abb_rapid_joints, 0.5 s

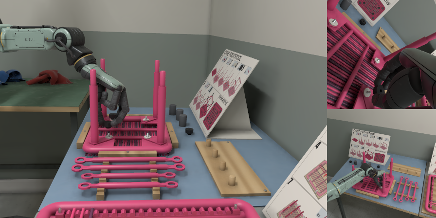R joints 11 -8 101 -1 -54 -22, 521 -90 86, 3 -26 -97, 99 10 0, 18, tips 20 37 149, 31 72 150, 8 76 150, -13 52 67. Torso joints 826. Base. Camera 834 -947 372, -16 95 -27, 98 18 3
MoveAbsJ [11.3,-8.3,101.2,-1.2,-53.6,-21.9], vmax, fine, tool0;
g_MoveTo 18.2;
Set_thumb [20.1,36.6,148.7];
Set_index [31.0,72.2,150.1];
Set_middle [7.7,75.6,149.8];
Set_ring [-13.5,51.7,67.1];
Set_torso [826.4];
Set_base [0.0,0.0,0.0];

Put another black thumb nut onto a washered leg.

MoveAbsJ [10.9,-7.9,98.1,-1.6,-50.7,-21.4], vmax, fine, tool0;
g_MoveTo 3.2;
Set_thumb [20.1,44.6,146.7];
Set_index [30.0,68.3,149.1];
Set_middle [7.4,69.8,147.8];
Set_ring [-14.3,52.0,67.9];
